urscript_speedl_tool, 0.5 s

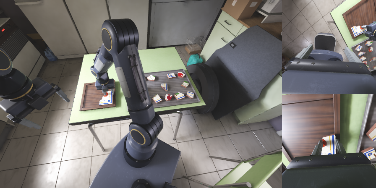R -225 648 453, 0 100 0, 99 0 14, 43. L -320 368 176, 0 100 0, 49 0 87, 110. Base. Head -60 55. Camera 686, 0 82 57, 100 0 0

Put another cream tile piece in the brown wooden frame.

speedl(in_tool([0.000, 0.000, 0.001, 0.02, 0.00, 0.00]), a=5) # right
rq_move(120) # right
speedl(in_tool([0.000, 0.000, 0.000, 0.00, 0.00, 0.00]), a=5) # left
rq_move(0) # left
set_base([0.000, 0.000, 0.000])
set_head([0.00, 0.00])
